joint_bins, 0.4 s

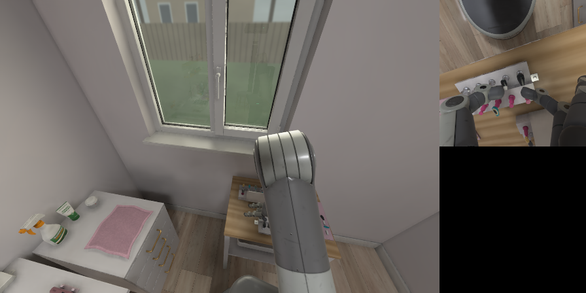R joints -40 36 -33 128 33 31 -112, 462 66 78, 0 -2 -100, 20 98 -2, 30, tips 0 -28 157, 30 124 157, 0 25 160, -30 125 157. Torso joints 769. Base. Camera 21 187 891, 74 28 -62, 35 -94 0

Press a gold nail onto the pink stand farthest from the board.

132 143 99 122 159 151 191 49 128 128 128 128 128 128 128 128 128 128 128 128 129 128 128 128
